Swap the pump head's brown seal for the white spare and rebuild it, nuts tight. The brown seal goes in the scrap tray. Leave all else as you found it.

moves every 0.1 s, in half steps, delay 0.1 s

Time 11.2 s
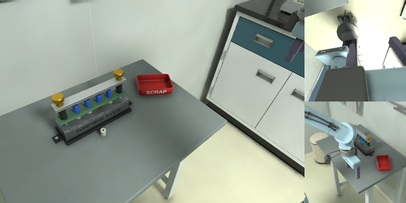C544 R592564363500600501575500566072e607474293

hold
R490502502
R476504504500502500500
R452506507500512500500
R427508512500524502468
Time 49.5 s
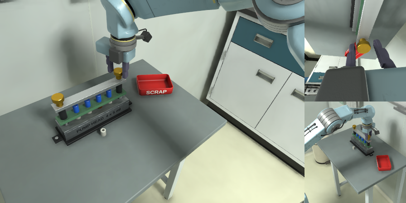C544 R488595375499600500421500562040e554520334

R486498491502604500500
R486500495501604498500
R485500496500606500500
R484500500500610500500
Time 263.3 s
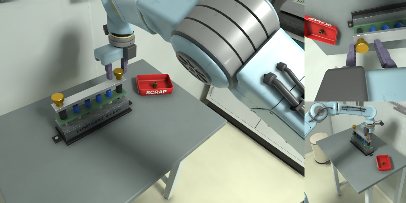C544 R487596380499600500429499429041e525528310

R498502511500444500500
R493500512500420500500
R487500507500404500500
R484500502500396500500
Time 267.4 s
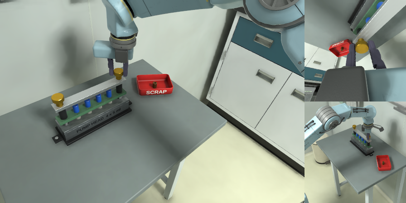C544 R488595378499600500400499507028e552520332

R493500489500600500500
R492502492500602500500
R490502492500604500500
R488502495500606500500
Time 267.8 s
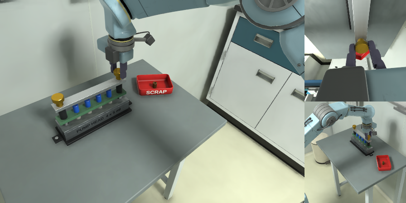C544 R487595375499600500438500579028e547518327

R489502497500604500500
R487502499500606500500
R488502501500606500500
R488502503500606500500
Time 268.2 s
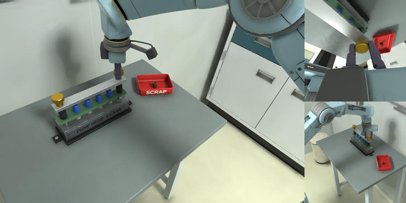C544 R485595374499600500502500600028e543518324

R489502507500604500500
R492502508500604500500
R492502510500606500500
R495500512500606500500
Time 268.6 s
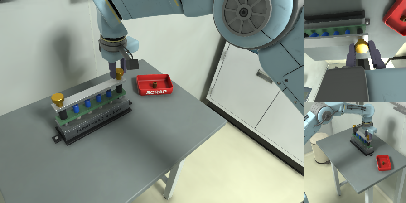C544 R482595376499600500579501561028e537522320

R497500511500606500500
R499500513500606500500
R503500512500604500500
R505500511500604500500
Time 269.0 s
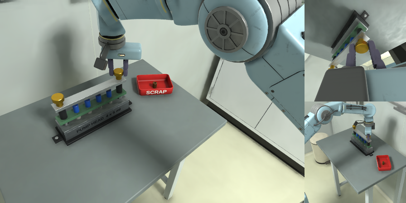C544 R481596379499600500599501486028e533525318

R507500511500606500500
R508500508500606500500
R510500508500606500500
R512500505500604500500
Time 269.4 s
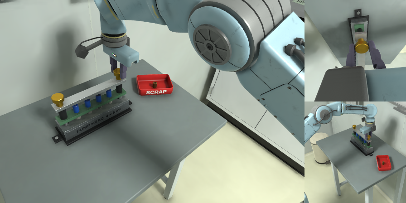C544 R483596381499600500559500420028e530527316

R513500503500604500500
R513500501500604500500
R512500497500606500500
R511500495500604500500
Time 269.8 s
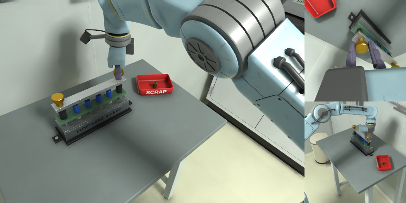C544 R485596381500600500485500401028e527528313

R509500496500588500500
R507500494500570500513
R503500497500542500500
hold
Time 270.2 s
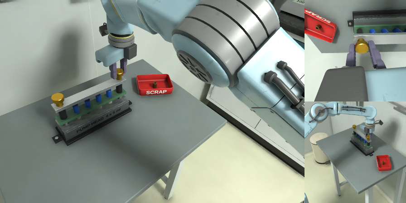C544 R487596381500600500431500428033e525529310

hold
hold
hold
R499500504500474500500
R498500509500444500500
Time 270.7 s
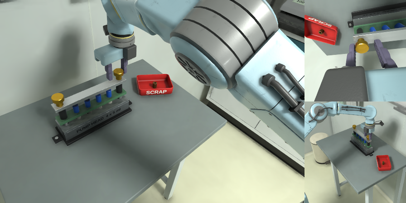C544 R487596381500600500431500428042e525528310

R493500512500420500500
R488500509500404500500
R484500504500396500500
R484500500500394500500
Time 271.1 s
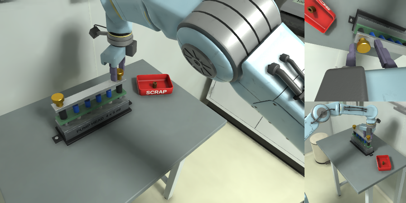C544 R485596383500600500488500401042e528529315

R485500496500396500500
R486500493500398500500
R487500491500396500500
R489500488500396500500
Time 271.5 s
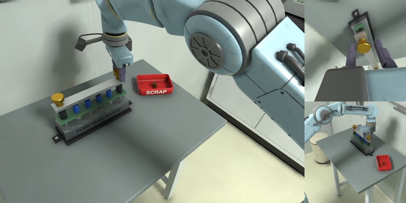C544 R482596381499600500562501421042e531528318

R490500486500394500500
R494500483500396500500
R498500484500396500500
R502500483500394498500
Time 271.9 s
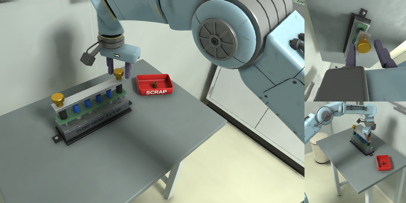C544 R480596379499600500598501479042e533526319

R504500485500396498500
R506500484500396500500
R509500487500396502500
R512500489500396500500
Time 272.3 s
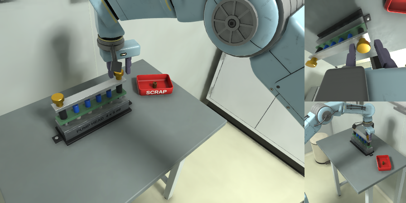C544 R481596375499600500578501563042e538521321

R515500492500396500500
R515500494500396500500
R516500498500396500500
R516500500500396500500
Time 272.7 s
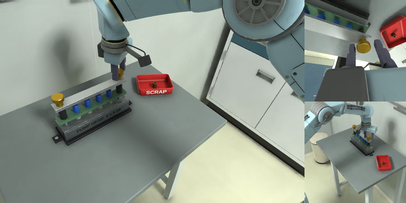C544 R484596373499600500519500598042e542518323

R517500504500394500500
R514500509500394500500
R513500511500394500500
R511500512500398500500
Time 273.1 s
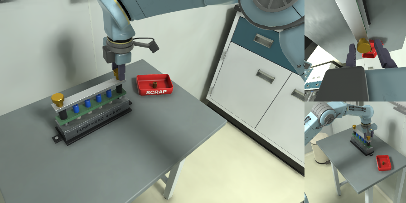C544 R488596375499600500435500576042e549517328

R507500513500400500500
R501500514500402500481
R497500513500412500500
R497500511500430500500
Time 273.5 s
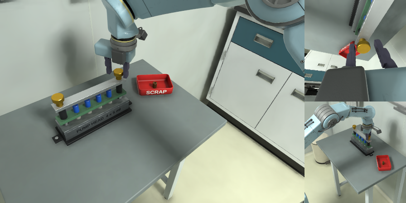C544 R489596377499600500402499520042e552519332

R498502507500462500500
R499500502500486500500
hold
hold
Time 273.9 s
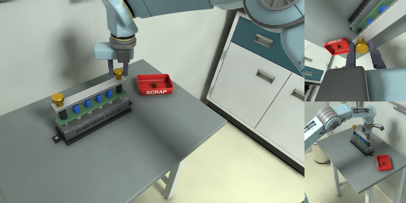C544 R488595378500600501401500486029e552521333

R500500498500528500490
R499500494500556500500
R498502492500578500500
R498502490500594500500
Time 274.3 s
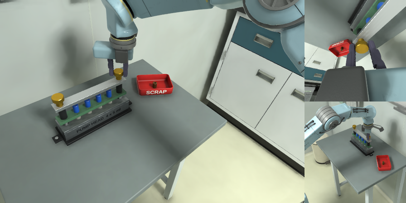C544 R488595377500600500401499514028e551520331

R493502489500602500500
R492502492500604500500
R490502492500604500500
R488502495500606500500
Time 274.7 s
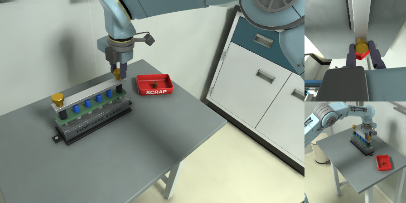C544 R487596375500600500438500578028e547518327

R489502497500606500500
R487502499500606500500
R488500501500604500500
R488500503502606500500
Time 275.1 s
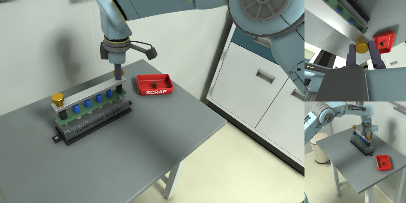C544 R484596374499600500512500599028e542519323

R489500507500604500500
R492500508500604500500
R492500510500606500500
R494500510500606500500
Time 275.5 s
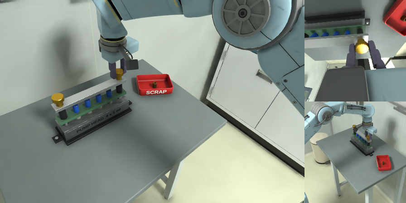C544 R482596376499600500579501561028e537522320

R497500511500606500500
R499500513500604500500
R503500512500606500500
R505500511500604500500
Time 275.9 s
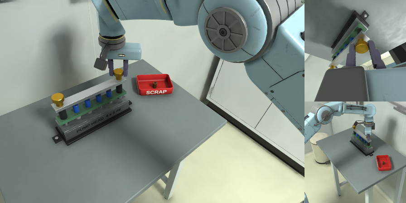C544 R481596379499600500599501486028e533525318

R507500511500604500500
R508500508500604500500
R510500506500606500500
R512500505500606500500
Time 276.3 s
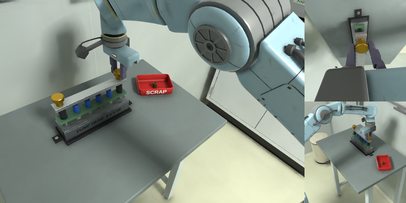C544 R483596381499600500560501420028e530527316

R511500503500604500500
R513500501500604500500
R512500497500604500500
R511500495500604500500
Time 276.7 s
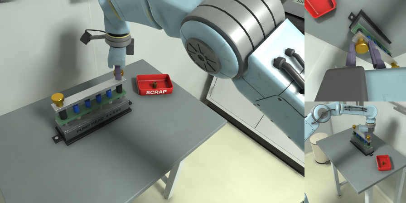C544 R485596381499600500485500401028e527528313

R509500496500588500500
R507500494500570500513
R503500497500542500500
hold
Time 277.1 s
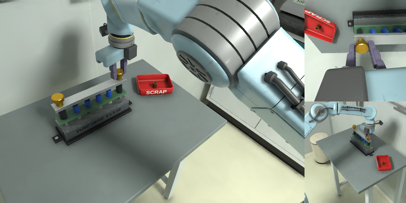C544 R487596381499600500434500425029e525528310

hold
hold
hold
R499500504500474500500
R496500509500444500500
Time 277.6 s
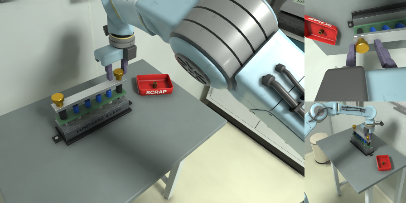C544 R487596381499600500429500429042e525528309

R493500512500420500500
R490500509500404500500
R484500504500396500500
R484500500500396500500
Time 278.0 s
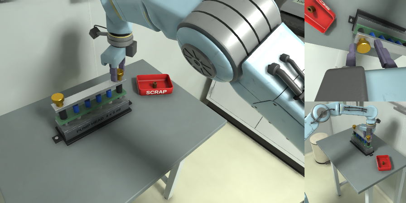C544 R486596382499600500478500402042e528528314

R485500496500396500500
R486500493500396500500
R487500491500396498500
R487500489500396498500
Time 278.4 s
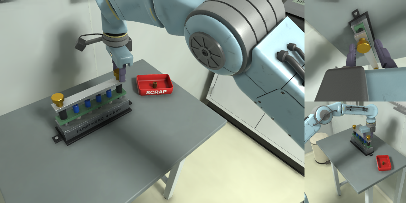C544 R482596381499600500562501422042e531528318

R490500486500396500500
R494500485500396500500
R498500484500394500500
R502500483500396500500
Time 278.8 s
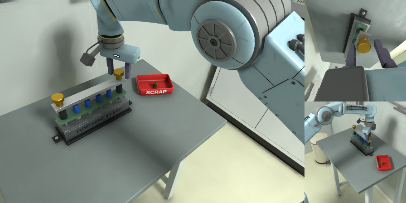C544 R480596379499600500599501489042e533526319

R504500483500396500500
R506500484500394500500
R509500487500396500500
R512500489500396500500
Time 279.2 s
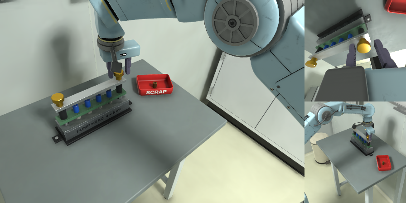C544 R481596375499600500577501564041e538521321

R515500492500396500500
R517500494500396500500
R516500498500396500500
R516498500500398500500
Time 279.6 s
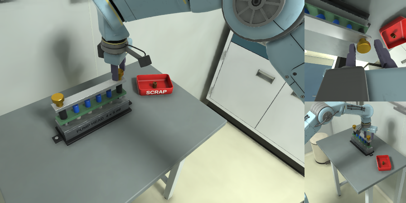C544 R484596373499600500509500600042e543518324

R517500504500396500500
R516500508500396500500
R513502511500396500500
R509502512500396500500
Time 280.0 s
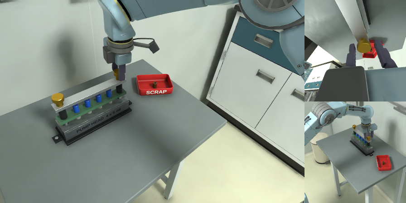C544 R488596374499600500436500577042e549517328

R505500513500396500500
R502498516500400500481
R499500513500416500500
R496502509500432500500
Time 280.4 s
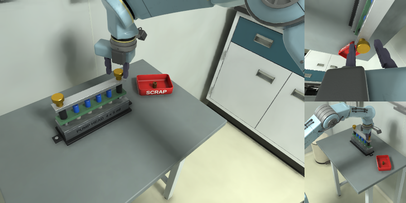C544 R489596378499600501401499511035e552520333

R497500505500460500500
hold
hold
R499500496500526500500
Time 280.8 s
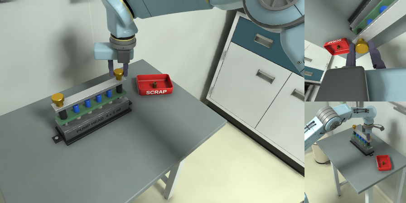C544 R488596378499600501401499487028e552521333

R501500494500556500490
R498500490500578500500
R497500488500592500500
R495500489500600500500
